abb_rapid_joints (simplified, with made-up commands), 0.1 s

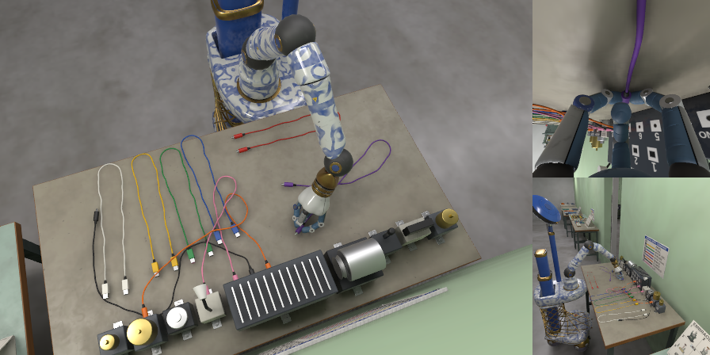R joints -3 32 3 100 -50 43 39, 607 -68 11, 30 -47 -83, 95 12 28, 14, tips 0 -6 142, 12 14 141, 18 -10 95. Torso joints 401. Base. Camera 857 -287 1086, -37 16 -92, 34 94 2
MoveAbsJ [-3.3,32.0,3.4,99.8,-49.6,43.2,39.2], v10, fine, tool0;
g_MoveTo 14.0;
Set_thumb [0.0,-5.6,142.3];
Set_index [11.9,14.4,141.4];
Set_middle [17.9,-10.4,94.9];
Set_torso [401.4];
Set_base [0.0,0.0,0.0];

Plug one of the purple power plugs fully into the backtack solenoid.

MoveAbsJ [-3.3,32.7,3.2,99.5,-49.9,42.8,39.5], v30, fine, tool0;
g_MoveTo 0.0;
Set_thumb [0.0,5.1,137.9];
Set_index [-1.1,-2.6,132.4];
Set_middle [17.5,-10.8,94.9];
Set_base [0.0,0.1,0.0];
